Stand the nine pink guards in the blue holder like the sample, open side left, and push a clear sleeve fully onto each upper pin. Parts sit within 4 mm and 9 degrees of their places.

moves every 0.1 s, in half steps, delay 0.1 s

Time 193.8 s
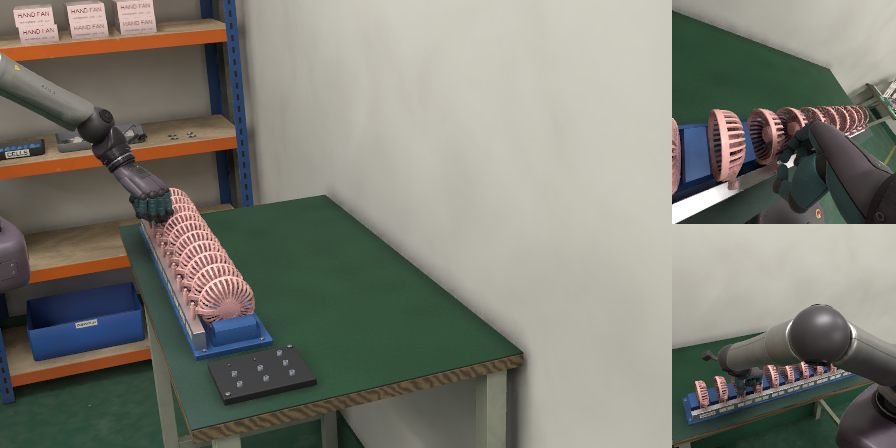C519 R398637668497600503589505455000t518534607i519552608m506544569r490540561l480538556e316532635

R498502498
R498504498
R500504498
hold
hold
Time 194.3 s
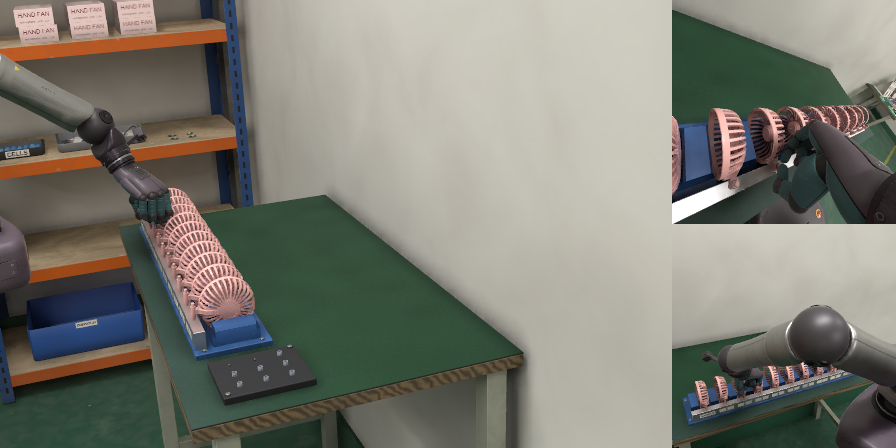C519 R398638668497600503589505455000t518534607i519552608m506544569r490540561l480538556e316532635

hold
R500500498
R500502498
R500504498
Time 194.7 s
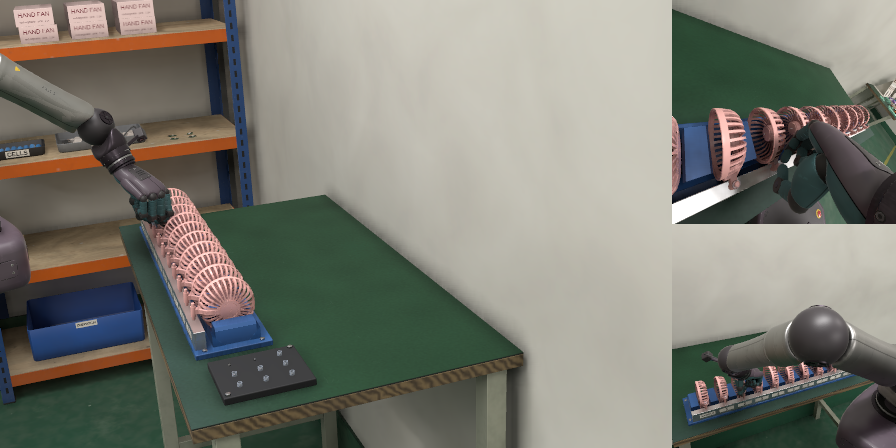C519 R398638668497600503589505455000t518534607i519552608m506544569r490540561l480538556e316533635

R500506498
R498506498
R498506498
hold
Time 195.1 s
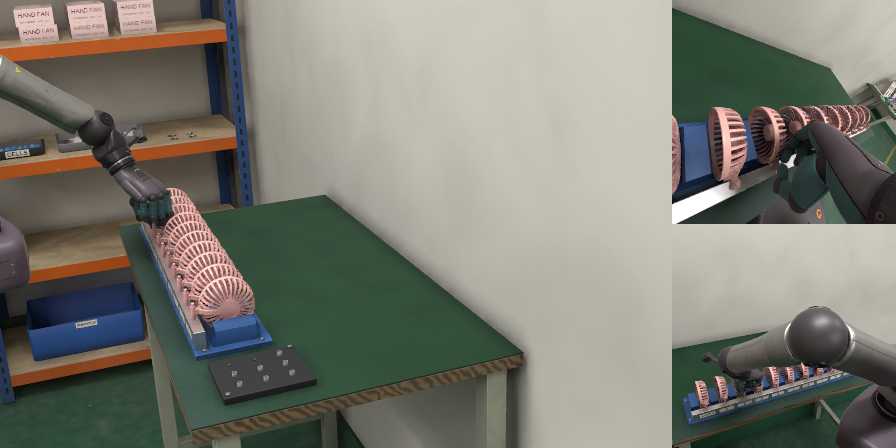C519 R398639668497600503589505455000t518534607i519552608m506544569r490540561l480538556e316533635

Ri500497499
hold
hold
Rt500502499i500498499
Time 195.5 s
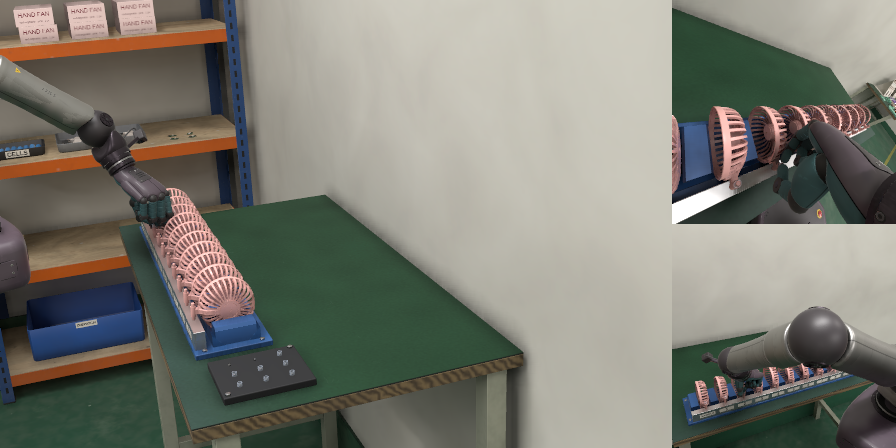C519 R398639669497600504589505455000t518535606i519552608m506544569r490540561l480538556e316533635

Rt500500501i500500499
Rt500497500i500502499
Rt500495500i499504500
R500500498t500493501i499510500m500500501r500500501l500500501
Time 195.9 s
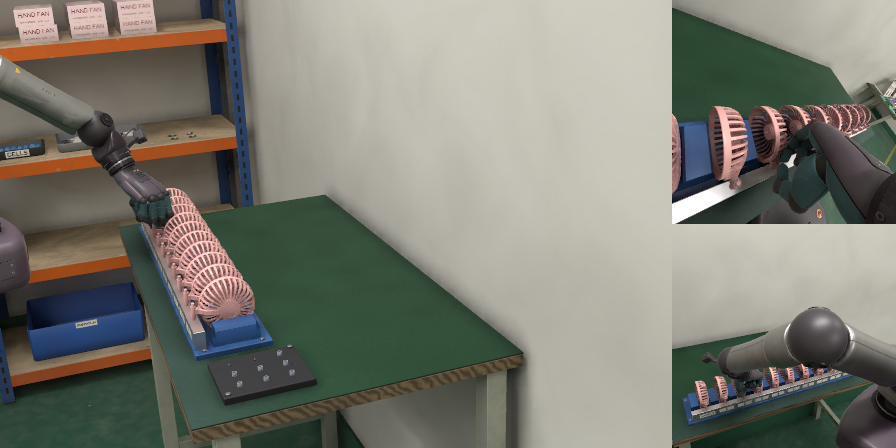C519 R398639669497600504589505455000t518534606i519553607m506544569r490540561l480538556e316533635

Rt500498500i499510500m500500502r500500502
Rt500502500i499506500m500499503
Rm500499503r500500502l500500501
Ri500499501m500500502r500500502l500500501
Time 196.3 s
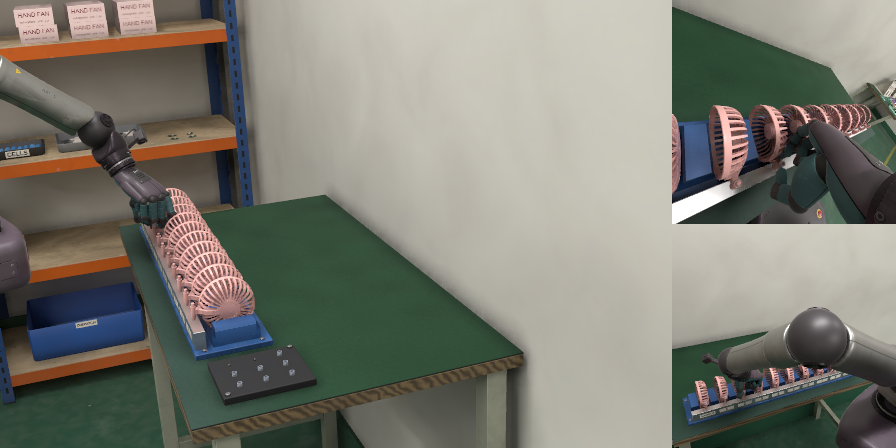C519 R398640669497600503589505455008t517530607i518563607m506543571r490540563l479538557e316534636

Rm500501502r500500502l500500501
R498492496i500499500l500501501
R495480493r500501501
R495464467m500500501l500501501
R502450426
